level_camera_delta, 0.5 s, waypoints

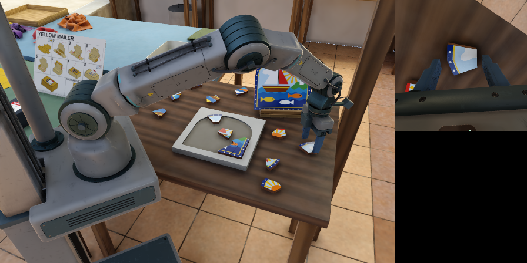R 352 658 763, 0 100 0, 19 0 -98, 65. Base. Camera 690, -2 62 79, 100 3 0

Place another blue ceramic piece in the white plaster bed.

R500512499500500500473
